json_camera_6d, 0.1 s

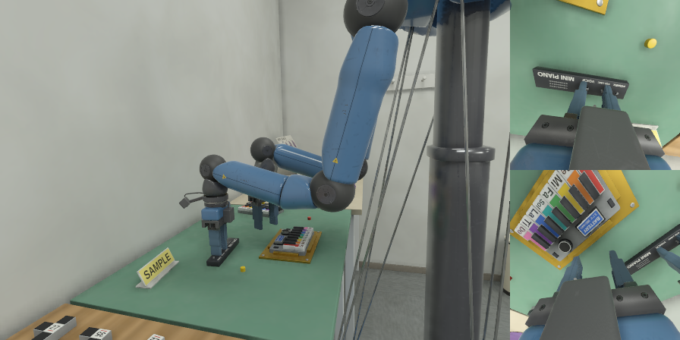R 34 161 943, 5 99 14, -76 13 -64, 53. L -100 216 858, 5 99 15, -28 15 -95, 31. Base. Camera 1161, -5 -99 -15
{"right": {"position": [0.034, 0.161, 0.943], "rotation": [0.650, 0.075, -0.756, -0.758, 0.126, -0.640], "gripper": 0.053}, "left": {"position": [-0.100, 0.216, 0.858], "rotation": [0.959, -0.007, -0.283, -0.278, 0.154, -0.948], "gripper": 0.031}, "base": [0.000, 0.000, 0.000]}

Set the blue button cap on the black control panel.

{"right": {"position": [0.001, 0.157, 0.985], "rotation": [0.244, 0.133, -0.961, -0.969, 0.083, -0.235], "gripper": 0.053}, "left": {"position": [-0.099, 0.211, 0.858], "rotation": [0.959, -0.008, -0.282, -0.278, 0.154, -0.948], "gripper": 0.022}, "base": [0.000, 0.000, 0.000]}
